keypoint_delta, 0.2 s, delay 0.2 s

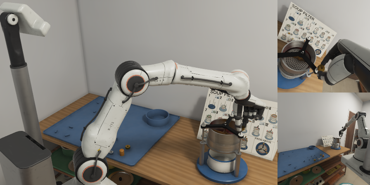R 427 737 1182, 0 100 0, 70 0 71, 11, tips 21 42 176, 22 85 178, 9 64 89, -15 61 80, -31 59 73. Base. Camera 1036, -2 42 91, 100 4 0

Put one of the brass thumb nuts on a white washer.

R501509498509501510492501494t501513497i502489497m500500500r500500500l501500500 B500500500
